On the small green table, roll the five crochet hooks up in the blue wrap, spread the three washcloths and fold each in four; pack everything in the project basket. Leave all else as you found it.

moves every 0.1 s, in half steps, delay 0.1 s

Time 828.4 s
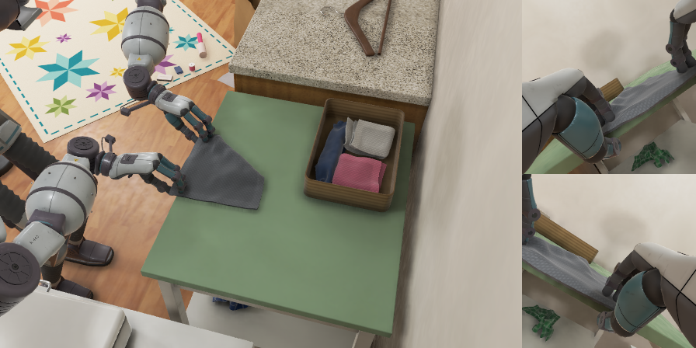C550 R440770465565574484572433483028t522532654i530580655m506581655e374719368 L455770514557574465436567538031t522468653i529418655m506417655e405706652

R512486496508500536500t500506500i500495500m500495500e508460485 L512484496519500531500t500495500i500506500m499505500
R514486497508500536500t500506500e506460486 L513486495520500533500i500505500m500505500
R514486497508500532500t500506500i500495500m500495500e508462489 L512486493518500529500t500496500i500505500m500505500
R512488498507500526500t500506500 L511490494514500522500t500496500i500504500m500505500
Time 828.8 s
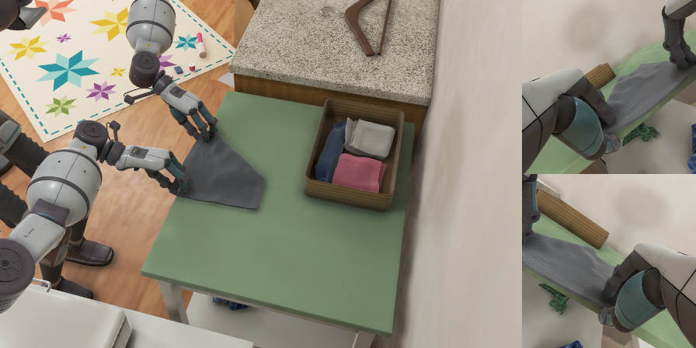C550 R442767465543590489588456479014t521540654i530574655m506574655e376711365 L457767514538590477423544546018t522463653i529425655m506423655e411698650

R511490499505500518500t500507498i500493498m500497499 L509492495510500515500t499496500m500505500
R506494499t501514495i500489496m500495498 L505494497505500509500t499495500m500503500
Rt501513496i500490497m500495498 L502498499t500497499i500504499
R502498499500500500500t501508498i499493498 Lt501490497i500509497m500504498
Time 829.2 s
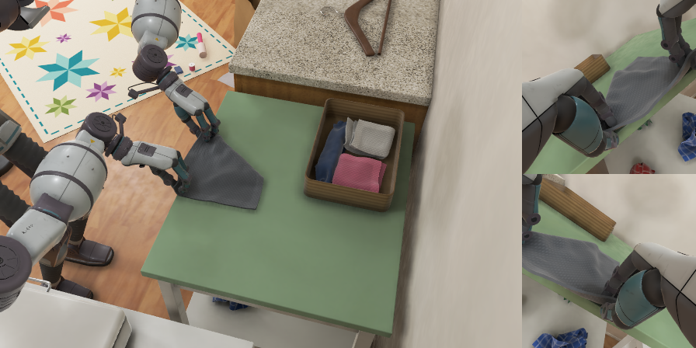C550 R444766465533594492592466478002t522547652i530569654m506570654e377707363 L458766513529594482419534548008t521457653i529428655m506428655e415694648

Rt501510497i499492497 Lt502485495i500513496m500506498
Rt502516494i499488495m500496498 Lt502483494i500512495m501506497
Rt502517494m500495498
Ri500487495 Li499512495m500504498
hold
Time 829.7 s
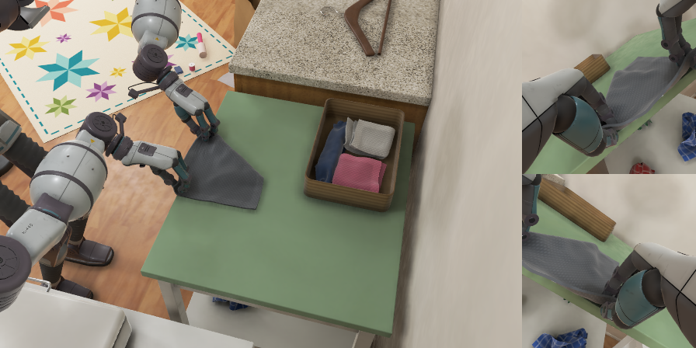C550 R444766465533594492592466478000t522547652i530569654m506568653e377707363 L458766513529594482419534548001t522454652i529432654m506432653e415694648

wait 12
R500496500 L502494499
R502490499501500502500 L504488500501500502500
R506480499 L509480500
R511470499499500503500 L511472499501500502500e508476498
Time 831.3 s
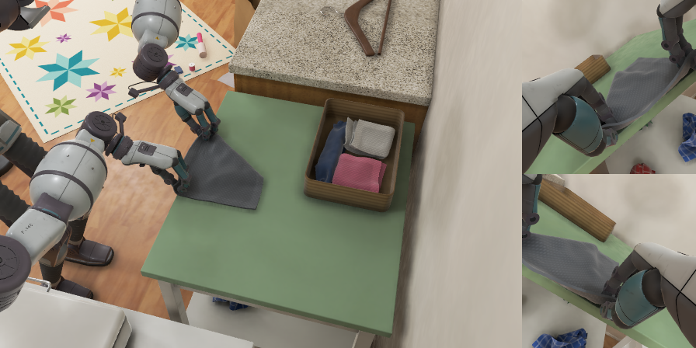C550 R444765465532594492592467478000t522547652i531568654m506568653e377706363 L458764513528594482419533549001t522454652i529432654m505432653e416693648

R515464499500500504500e512472498 L515462499504500503500
R518458500e512468498 L520454499
R522454499502500504500e512468498 L524452498502498504500
R523452501501500506500e515466499 L525452500503498505500
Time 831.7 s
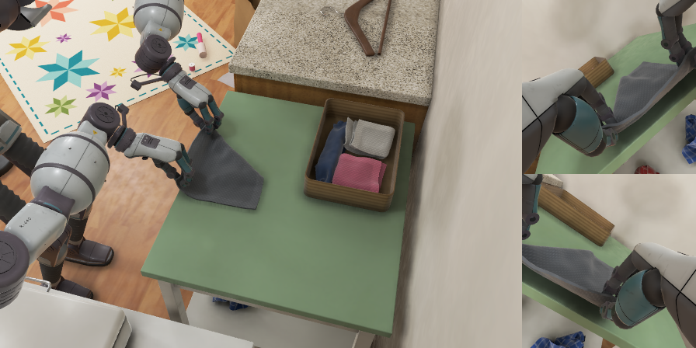C550 R446759464530595492592469478000t522547652i531568654m506568653e379701363 L461758513527595484419532549001t522454652i529432654m505433653e417688648

R529450503501500506500 L527452504503498505500
R530450505501500506500 L530450505503498505500
R532452505501500506500 L532450505503496505500
R537450505501500506500e523466508 L535450506505496504500
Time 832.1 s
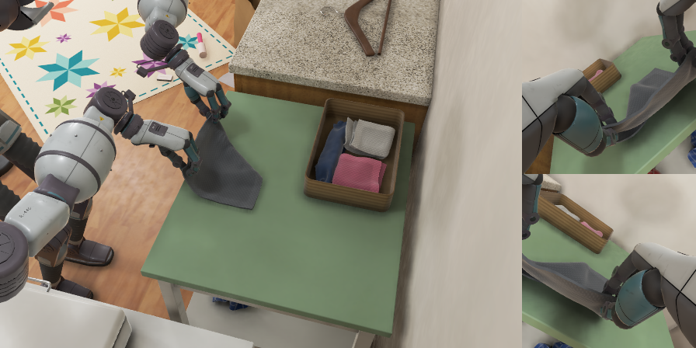C550 R452749465527596493593472478000t522547652i531568654m506567653e383695363 L466748513524596486417528548001t522454652i529432654m505433653e419681648

R538450507503500505500e523462508 L535450506505496504500
R540450506501500506500 L535452506504496507500
R539452504501500506500 L537452505504498507500
R540454503501500506500 L539452504504498507500
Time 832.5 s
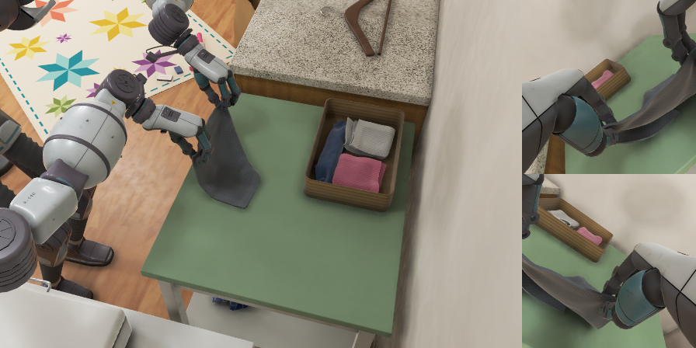C550 R460737466522597495595478477000t522547652i531568654m506567653e388688365 L474736515520597489414523546001t522454652i529432654m505433653e420675647

R540454503502500508500 L540454503504496507500e514466488
R543454504502500508500e522464511 L542454503504496507500
R545454503502500508500 L545454503504496507500
R547454502501500506500 L545454503504496507500
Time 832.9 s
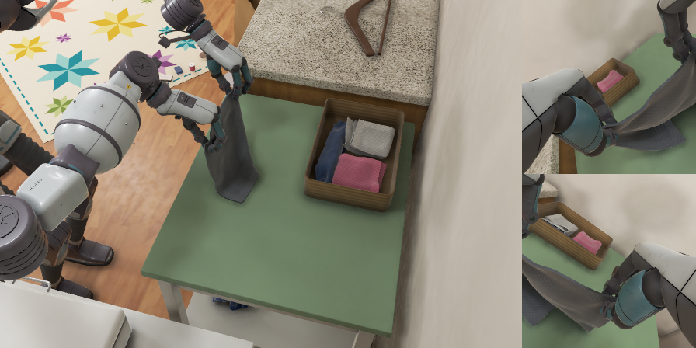C550 R469727467516599496596483477000t522547652i531568654m506567653e392682368 L482727516515599492412517545001t522454652i529432654m505433653e423669645

R548456501503500505500 L545458503504498507500
R548458501504500507500 L546458501503498505500
R550460501502500508500e521472518 L547460500503496505500
R550464501501500506500e523472522 L548464501504496507500
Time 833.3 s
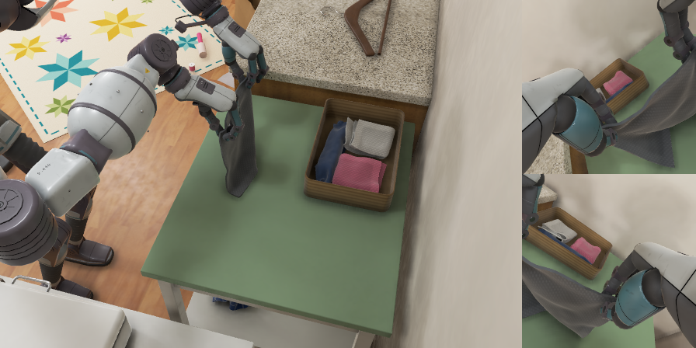C550 R479718468511599498597489477000t522547652i531568654m506567653e397676372 L492717517510599495411511544001t521454652i529432654m505433653e426664641

R550468501501500506500e519480519 L549470499504498507500
R549474499e520486521 L549472499503498505500
R551476498502500504500e521486523 L551474498504498503500
R551480498503500505500e518488520 L552480500504498503500
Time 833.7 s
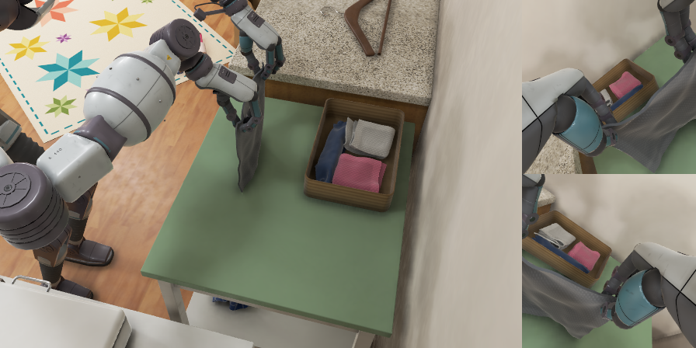C550 R489711468506600498597494477000t522547652i531568654m506567653e401671376 L502710516505600497409506542001t521454652i529432654m505433653e430660636

R554476496502500504500 L553476497502498504500
R553482497500500504500 L550482496502498504500
R546490496 L546490496502498504500
R539488497501500502500 L541490496501498502500
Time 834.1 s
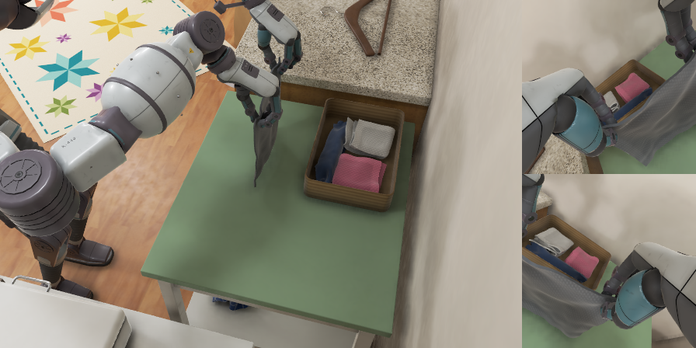C550 R499707467502600499597498477000t522547652i531568654m506567653e406669382 L511706516502600499409502541001t521454652i529432654m505433653e434657630

R528492497 L528494497501498502500
R515494499 L515496499
R506498499
hold
